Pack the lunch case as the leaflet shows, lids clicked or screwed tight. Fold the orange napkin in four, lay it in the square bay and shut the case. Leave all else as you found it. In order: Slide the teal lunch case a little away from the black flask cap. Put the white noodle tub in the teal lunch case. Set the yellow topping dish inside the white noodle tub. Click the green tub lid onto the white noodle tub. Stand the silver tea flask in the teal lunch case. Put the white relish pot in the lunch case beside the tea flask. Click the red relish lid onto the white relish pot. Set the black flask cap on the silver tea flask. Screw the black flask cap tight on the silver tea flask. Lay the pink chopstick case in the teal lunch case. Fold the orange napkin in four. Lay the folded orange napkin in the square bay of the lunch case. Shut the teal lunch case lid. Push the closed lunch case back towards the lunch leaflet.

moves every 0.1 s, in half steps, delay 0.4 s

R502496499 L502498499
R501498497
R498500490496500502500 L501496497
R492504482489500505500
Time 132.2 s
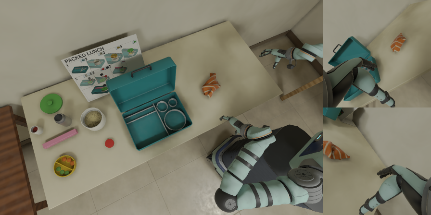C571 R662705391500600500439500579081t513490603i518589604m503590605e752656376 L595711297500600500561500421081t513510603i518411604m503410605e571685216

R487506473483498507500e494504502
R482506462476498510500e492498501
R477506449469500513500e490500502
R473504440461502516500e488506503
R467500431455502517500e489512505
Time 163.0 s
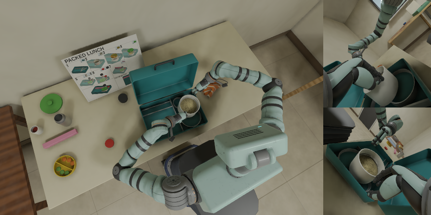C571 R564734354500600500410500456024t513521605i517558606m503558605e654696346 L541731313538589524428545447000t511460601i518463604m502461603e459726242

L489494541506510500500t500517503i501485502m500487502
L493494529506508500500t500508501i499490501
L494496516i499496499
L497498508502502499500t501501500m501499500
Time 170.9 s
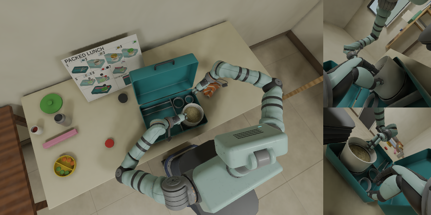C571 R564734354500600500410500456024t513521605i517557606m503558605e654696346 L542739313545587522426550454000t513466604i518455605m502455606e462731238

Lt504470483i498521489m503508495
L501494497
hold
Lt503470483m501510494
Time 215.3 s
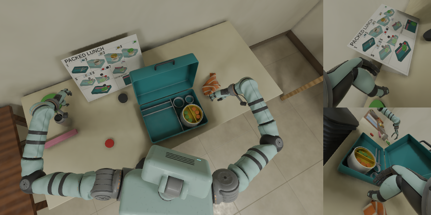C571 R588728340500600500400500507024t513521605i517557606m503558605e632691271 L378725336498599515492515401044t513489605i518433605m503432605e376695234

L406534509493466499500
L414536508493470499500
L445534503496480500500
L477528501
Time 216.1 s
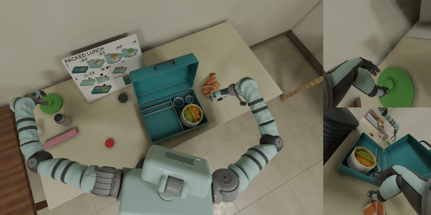C571 R588728340500600500400500507024t513521605i517557606m503558605e632691271 L339740341501600500537500407044t513489605i518433605m503432605e379696253

L501498497
hold
L501496497
hold
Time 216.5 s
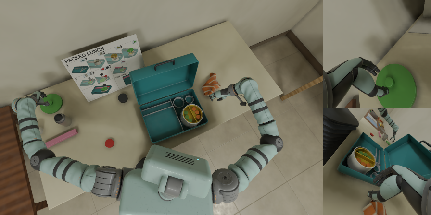C571 R588728340500600500400500507024t513521605i517557606m503558605e632691271 L337743341500600500539500408044t513489605i518433605m503432605e379698255

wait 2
L503496497
L506494498
hold
L503496497
hold
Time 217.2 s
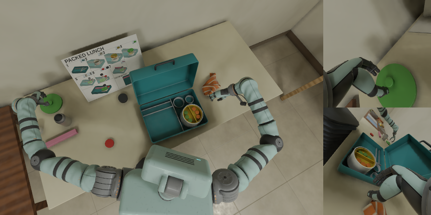C571 R588728340500600500400500507024t513521605i517557606m503558605e632691271 L337744341500600500539500408044t513489605i518433605m503432605e379698255

hold
L500498500500490500500
L499500503500478500500
L498498505501472502500
L496498506503470501500
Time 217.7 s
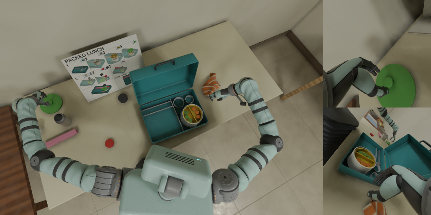C571 R588728340500600500400500507024t513521605i517557606m503558605e632691271 L337744341500600500539500408044t513489605i518433605m503432605e379698254

L497500508502468499500
L499500507500466500500
L500496504500466500500
L501494502500468500500
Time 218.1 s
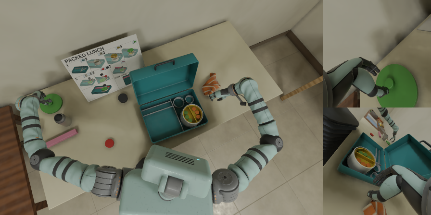C571 R588728340500600500400500507024t513521605i517557606m503558605e632691271 L337744342500600500554500416044t513489605i518433605m503432605e379697255

L505492496501468502500
L507492491501466502500
L505492487500468500500
L505492487500470500500
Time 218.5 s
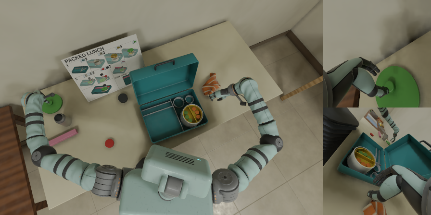C571 R588728340500600500400500507024t513521605i517557606m503558605e632691271 L336745344500600500574500432044t513489605i518433605m503432605e380697258

L504492490500478500500
L503494492500484500500
hold
L503496497500496500500
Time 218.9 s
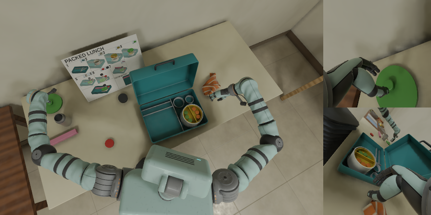C571 R588728340500600500400500507024t513521605i517557606m503558605e632691271 L337744343500600500588500453044t513489605i518433605m503432605e380696260

L502496495
hold
hold
L502520499
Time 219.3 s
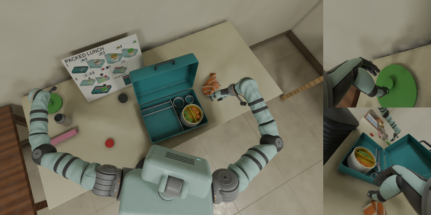C571 R588728340500600500400500507024t513521605i517557606m503558605e632691271 L337744342500600500592501462044t513489605i518433605m503432605e381696260

L503544501499500498500
L502544499
L502532499
L503518497
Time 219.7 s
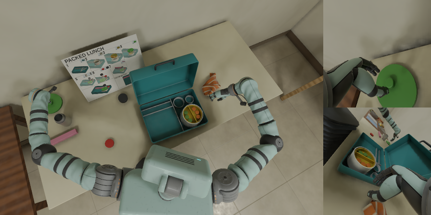C571 R588728340500600500400500507024t513521605i517557606m503558605e632691271 L337744342500600500593501463044t513489605i518433605m503432605e381696260

L503506497
L503502497
hold
L501498497
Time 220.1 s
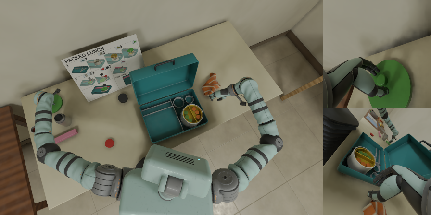C571 R588728340500600500400500507024t513521605i517557606m503558605e632691271 L337754342501600500593499463044t513489605i518433605m503432605e382701262

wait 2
Lt500494500i500505500m500505500
hold
Lt500494500i500505500
Lt500495500i500505500m500505500
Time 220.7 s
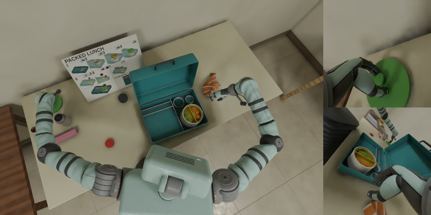C571 R588728340500600500400500507024t513521605i517557606m503558605e632691271 L338755342500600500593500463043t513488605i518433605m503433605e382701262

Lt500495500i500504500m500505500
Lt500495499i500504500m500505500
Lt500494499i500499500m500505500
Lt500495500i500499500m500505500
Lt500501500i499500500m501500500
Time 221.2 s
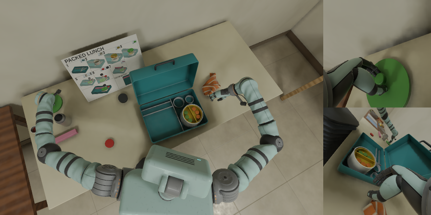C571 R588728340500600500400500507024t513521605i517557606m503558605e632691271 L338755342501600500593499463032t513483605i518439605m503438605e382701262

Lt501489497i499509498m500503498
Lt502477492i499516496m500507497
Li500515496m500508497
L501484497t502477492i500515496m500508498
L501462497
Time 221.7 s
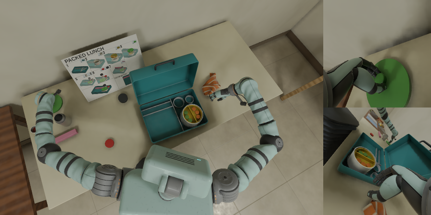C571 R588728340500600500400500507024t513521605i517557606m503558605e632691271 L338755342500600500593500463026t513480605i517440605m504443605e382701262

L501452497i499516495m501508497
L501458497t503476491
L501470497i499517495m501508497
L501480497
L501488497t502478493i500515496m500507498
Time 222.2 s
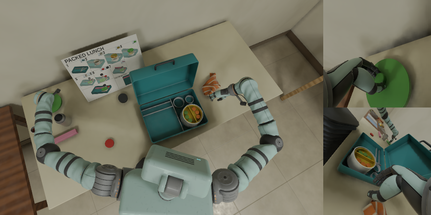C571 R588728340500600500400500507024t513521605i517557606m503558605e632691271 L338752342501600500593499463022t513477604i518442605m503444605e382700261

hold
L501494497
hold
hold
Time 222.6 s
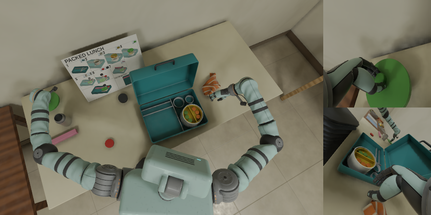C571 R588728340500600500400500507024t513521605i517557606m503558605e632691271 L337745342500600500593500463021t513477604i517442605m503444605e381697261

hold
L516478498500504500500
L535460496500510500500
L560456494499516498500t502477492i498516495m501508497
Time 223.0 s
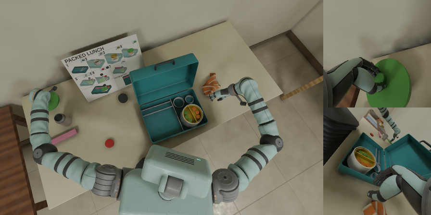C571 R588728340500600500400500507024t513521605i517557606m503558605e632691271 L337745342501600500593499463021t513477604i519442605m503444605e381697261

L584460493498520496500t503474489i498518493m501509496
L593464494496522495500t503471488i499521493m501510496
L594464498495522493500t503470486i499521492
L594464498495520493500
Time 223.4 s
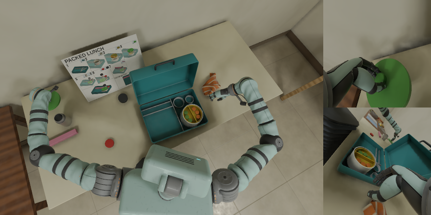C571 R588728340500600500400500507024t513521605i517557606m503558605e632691271 L343740342500600500591500458021t513477604i519442605m503444605e380694259

L596464497495520493500m500510496
L595462495497522493500
L595462495497522493500
L595462493495520493500
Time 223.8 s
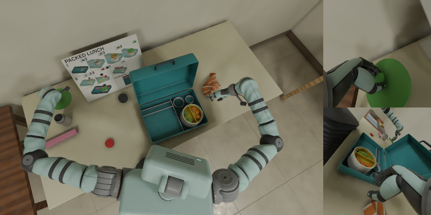C571 R588728340500600500400500507024t513521605i517557606m503558605e632691271 L366732341503600497582495442021t513477604i517442605m504445605e378685254

L593462494493520494500
L595462493495520493500
L596464490495520493500
L594464487496522495500
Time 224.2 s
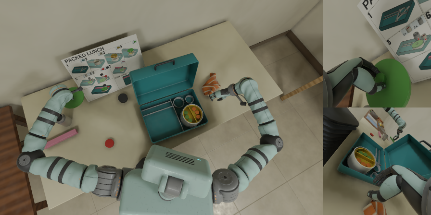C571 R588728340500600500400500507024t513521605i517557606m503558605e632691271 L384725341506600494572491432021t513476604i517442605m503445605e378681254

L595464484497522497500
L596466482497522497500e517514545
L594466480497522497500e517514545
L594468476499524498500e518506544
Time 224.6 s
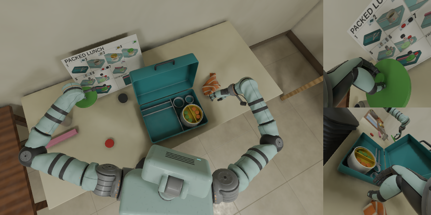C571 R588728340500600500400500507024t513521605i517557606m503558605e632691271 L405718339508599489561486422021t513476604i517442605m503445605e380679259

L595470473499524498500e523506549
L594470472502524499500
L595472467502526499500
L592474462502526499500
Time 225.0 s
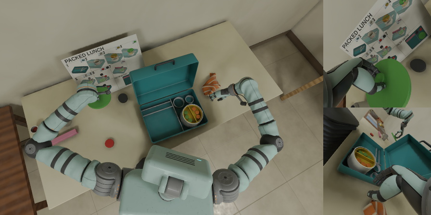C571 R588728340500600500400500507024t513521605i517557606m503558605e632691271 L428711334506599485544484412021t513476604i517442605m503445605e383680269

L592476460504528500500
L593478459504530500500e541496557
L593482459506530500500e549500560
L594488461506530500500e553498560
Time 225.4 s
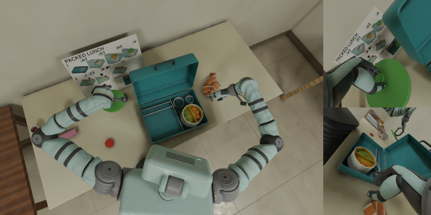C571 R588728340500600500400500507024t513521605i517557606m503558605e632691271 L446706329503599486529485406021t513476604i517442605m503445605e387679276

L595490463506532500500e560500562
L596494464507532497500e568508560
L595498467507532497500e574514558
L595502473506534498500e581526555
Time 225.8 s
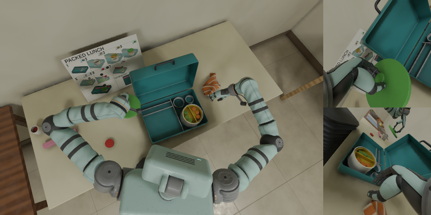C571 R588728340500600500400500507024t513521605i517557606m503558605e632691271 L467702320499600490508490401021t513476604i517442605m503445605e396677288

L596508480506536498500
L595512489505536496500t502471488i500522492
L593516494503534497500e585566532
L590518502503534497500e587582522
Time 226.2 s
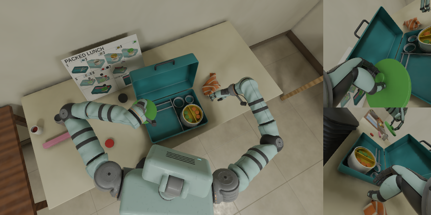C571 R588728340500600500400500507024t513521605i517557606m503558605e632691271 L490703313498600496480496402021t513476604i517442605m503445605e416678304

L589522506503536497500e586592510
L588526509503534497500e585596497
L585526512503534497500e585594486
L584528515501534497500e581590477
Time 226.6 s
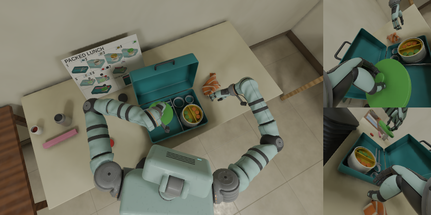C571 R588728340500600500400500507024t513521605i517557606m503558605e632691271 L509706312498600499458498409021t512477604i517442605m503445605e430685310

L583530517501534497500
L579532519502534499500
L577534518502532499500e548522486
L578538515501532497500e530490500
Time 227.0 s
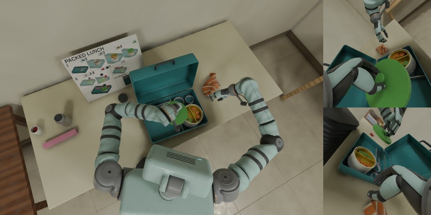C571 R588728340500600500400500507024t513521605i517557606m503558605e632691271 L528712315499600500436499423021t512477604i517442605m503445605e449704311

L573538513501530497500e524474505
L549534508501520497500e513480505
L522528502e500492504
L506518500501504497500e496500502
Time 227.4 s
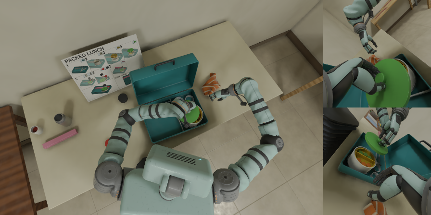C571 R588728340500600500400500507024t513521605i517557606m503558605e632691271 L547720320498600500419498442021t512477604i517442605m503445605e464713306

L502508499e499504498
Lt502477491i500517494m501508497
L499500498t502479493i500515495m501507497
L499498498
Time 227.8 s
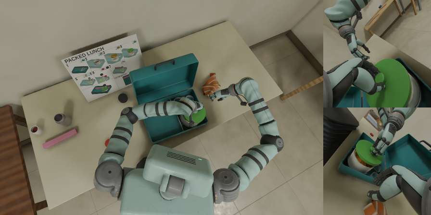C571 R588728340500600500400500507024t513521605i517557606m503558605e632691271 L556728321498600500412499452021t512477604i517442605m503445605e467709308

hold
hold
hold
hold
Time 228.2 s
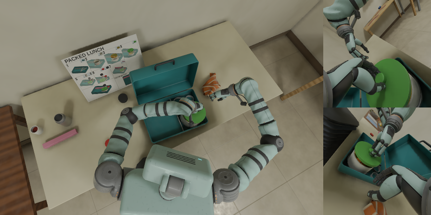C571 R588728340500600500400500507024t513521605i517557606m503558605e632691271 L557729321499600500412499453021t512477604i517442605m503445605e466709307

L495498498
hold
hold
hold
L497498499
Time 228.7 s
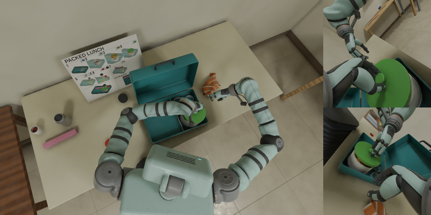C571 R588728340500600500400500507024t513521605i517557606m503558605e632691271 L557729321499600500412499453021t512478604i517443605m503445605e467709307

L497502497501500497500
L495506498
L495508498
L497508497
L497508497501500497500t503478492m500506498
L497506497
